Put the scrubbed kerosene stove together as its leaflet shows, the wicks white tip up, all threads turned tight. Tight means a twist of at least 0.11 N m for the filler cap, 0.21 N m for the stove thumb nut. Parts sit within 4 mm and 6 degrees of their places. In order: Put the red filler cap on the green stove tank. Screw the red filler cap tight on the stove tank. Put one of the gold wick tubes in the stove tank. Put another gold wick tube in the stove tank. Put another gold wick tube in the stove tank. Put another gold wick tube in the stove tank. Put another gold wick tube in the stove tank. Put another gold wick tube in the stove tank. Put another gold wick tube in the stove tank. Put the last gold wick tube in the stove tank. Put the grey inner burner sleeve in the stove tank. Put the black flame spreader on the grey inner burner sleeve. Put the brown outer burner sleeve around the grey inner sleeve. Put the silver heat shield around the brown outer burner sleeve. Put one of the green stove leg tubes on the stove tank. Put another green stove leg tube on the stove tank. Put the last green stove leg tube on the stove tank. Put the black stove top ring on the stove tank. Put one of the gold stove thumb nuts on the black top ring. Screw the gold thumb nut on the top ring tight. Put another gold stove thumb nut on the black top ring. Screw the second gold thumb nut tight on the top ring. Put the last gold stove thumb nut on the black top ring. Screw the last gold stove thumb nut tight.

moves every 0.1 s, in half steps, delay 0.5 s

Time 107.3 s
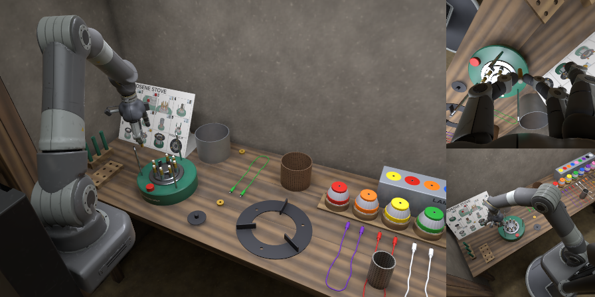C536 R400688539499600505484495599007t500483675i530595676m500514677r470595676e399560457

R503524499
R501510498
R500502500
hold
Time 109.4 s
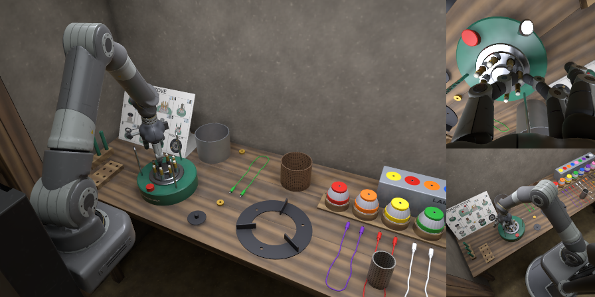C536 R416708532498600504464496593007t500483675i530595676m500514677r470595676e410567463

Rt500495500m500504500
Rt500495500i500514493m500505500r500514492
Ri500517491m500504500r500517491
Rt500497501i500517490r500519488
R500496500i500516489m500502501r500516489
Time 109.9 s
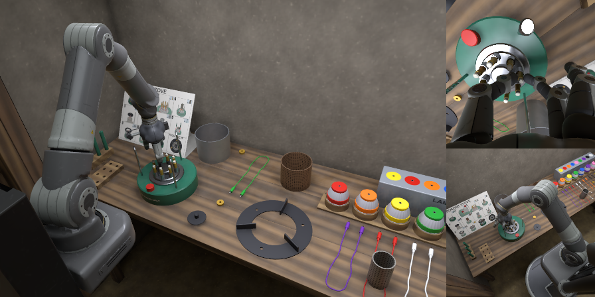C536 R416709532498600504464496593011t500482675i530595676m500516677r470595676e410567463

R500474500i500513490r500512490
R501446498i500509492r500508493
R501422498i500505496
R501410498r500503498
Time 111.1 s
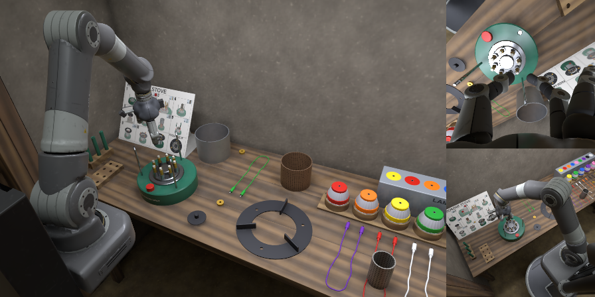C536 R416683532498600505464495593024t500475676i530622660m500523678r470625657e407556450

Ri500502498
hold
B501500499
B510500492
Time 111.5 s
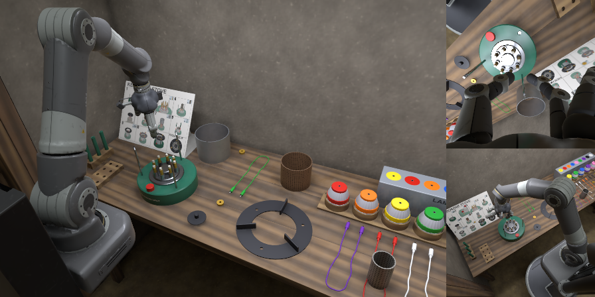C536 R416675532498600504464495593024t500475676i530624658m500523678r470625657e406553446

B524500479
R506504505 B537499468
B540499464
B534499470
B519500483
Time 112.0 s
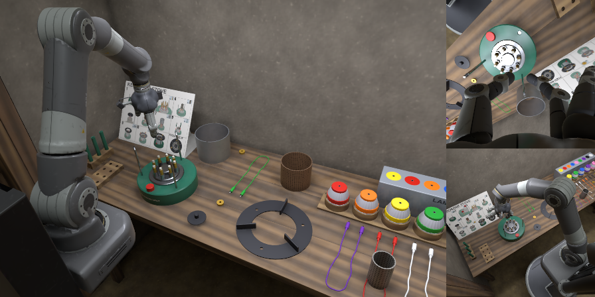C536 R416675532498600504464496593024t500475676i530623659m500523678r470625657e406553446

R494496495
hold
hold
hold
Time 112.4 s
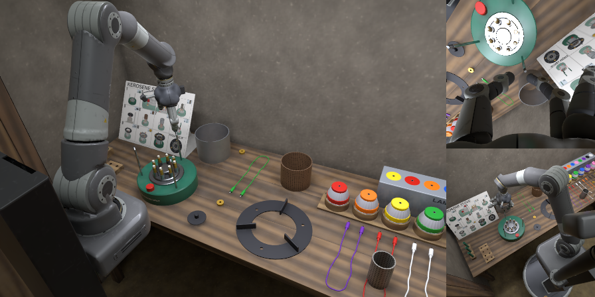C536 R436675542499600504472496596024t500475676i530623659m500523678r470625657e419553456

hold
hold
hold
hold
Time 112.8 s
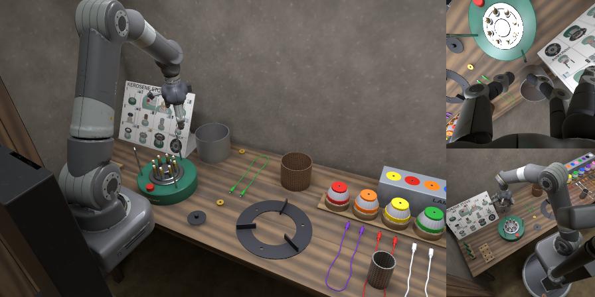C536 R442675543499600504475495597024t500475676i530623659m500523678r470625657e423553460

R521494481t500495500m500504500
R540488460t500487500m500513500
R560490443t500479500m500520500
R572498433t500475500m500525500
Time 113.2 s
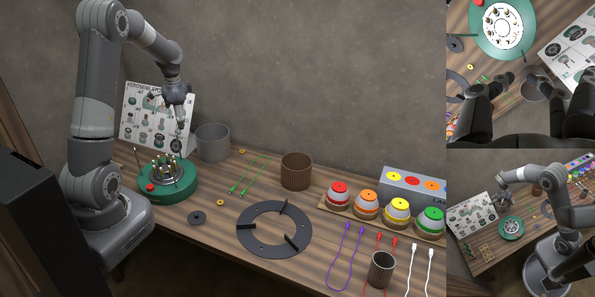C536 R442675544499600504475496597024t500475676i530623659m500523678r470625657e423553459

R576506429497502501500t500477499m500522499
R577508427
R577508427
R575510426498502499500
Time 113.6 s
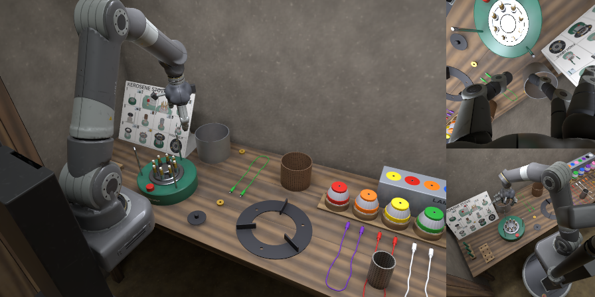C536 R448673538499600504474495597038t500468676i530623659m500530678r470625657e424552456

R575512426
R576512429
R576512429
R575514428
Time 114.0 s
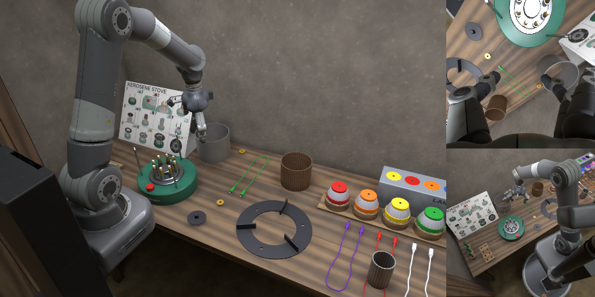C536 R463674525499600504475496597084t500446676i530623659m500553678r470625657e428549449

R575514428498502499500
R576514429
R576514429
R576514429
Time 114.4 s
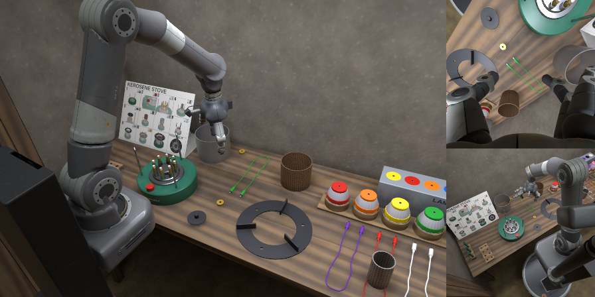C536 R480676509499600503476496597089t500442675i530623659m500555678r470625657e433548443

R576514429
R575516428498502499500
R575516428
R575518428
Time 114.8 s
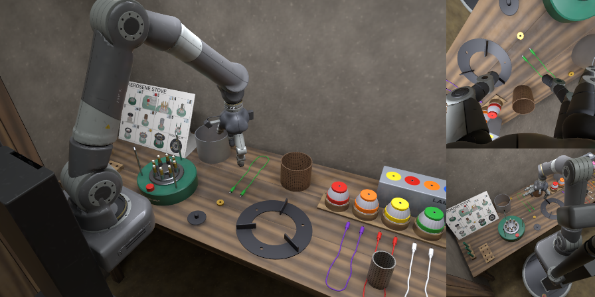C536 R499680491499600503476497597090t500442675i530623659m500555678r470625657e439549440

R576518429
R576518429
R575516428498502499500
R575518428
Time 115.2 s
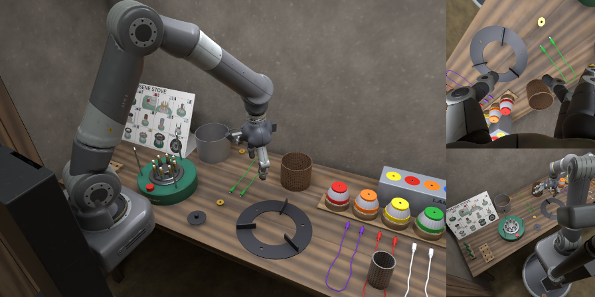C536 R516683475499600502477498597090t500442675i530623659m500555678r470625657e448551436

R574518430
R576518429501502498500
R576518429
R575520428
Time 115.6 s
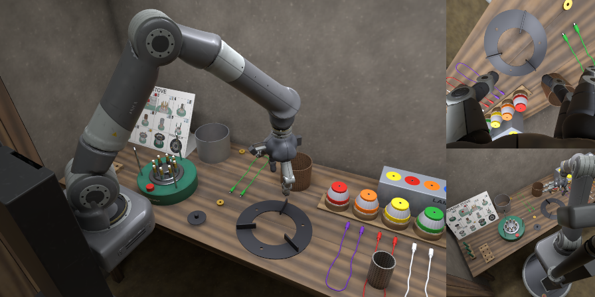C536 R533686459499600502477498597090t500442675i530623659m500555678r470625657e458556433

R574520430498502499500e547544483
R574522430
R575522431
R575522428499500497500
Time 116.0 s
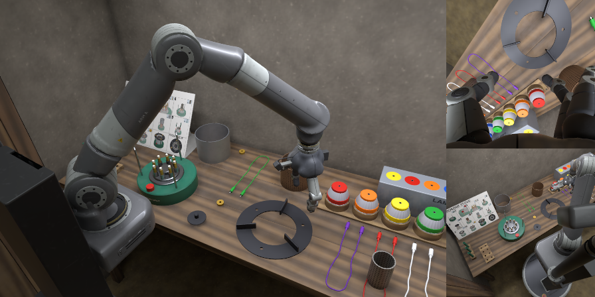C536 R549690444499600502479498598090t500442675i530623659m500555678r470625657e469563428

R575522428
R574524430499502497500
R573526431
R570528432
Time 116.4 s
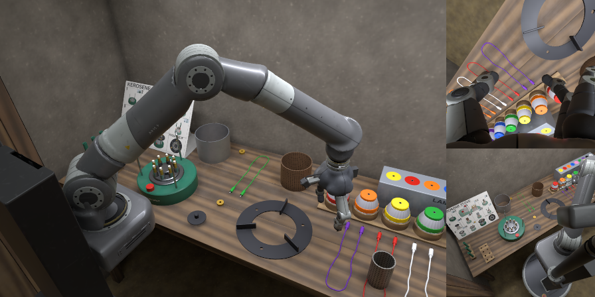C536 R566695428498600501479498598090t500442675i530623659m500555678r470625657e480574423

R561528441
R550526454
R535526471
R521526481
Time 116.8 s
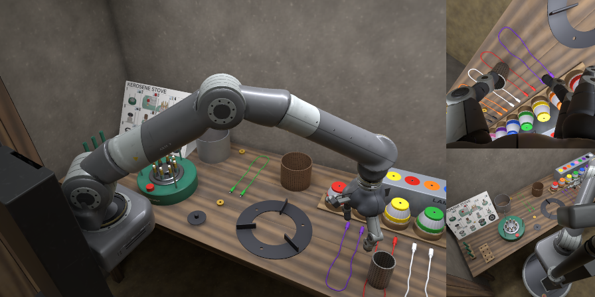C536 R580699414499600501480499598090t500442675i530623659m500555678r470625657e491589415

R509520491498500499500
R503510499
hold
hold
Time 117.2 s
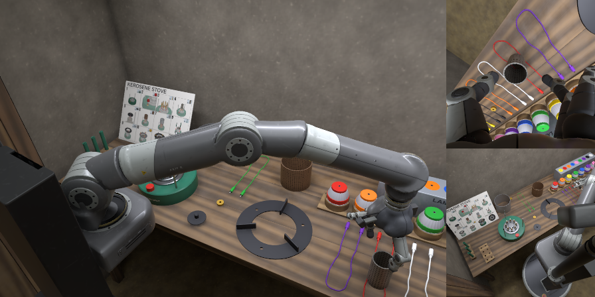C536 R594705402499600501480499598090t500442675i530623659m500555678r470625657e500609408

hold
R499522502t500509500i500502498m500491500
R498542504499500497500t500513500m500487500
R498544504t500513500m500488500
